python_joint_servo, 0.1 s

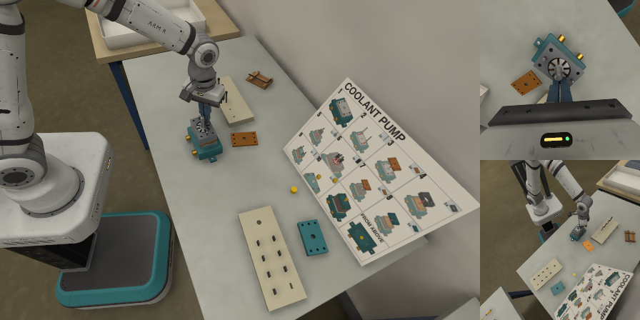R joints -25 21 111 -2 50 -39, 493 197 113, -1 -4 -100, -91 41 0, 3. Torso joints 485. Base. Camera 526 -362 693, 9 56 -83, 100 -8 5
arm.servo_j([-0.440, 0.371, 1.929, -0.038, 0.869, -0.680])
arm.gripper.move(0.003)
torso.move(0.485)
base.move(0.000, 0.000, 0.000)

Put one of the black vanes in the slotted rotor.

arm.servo_j([-0.424, 0.358, 1.959, 0.001, 0.821, -0.722])
arm.gripper.move(0.000)
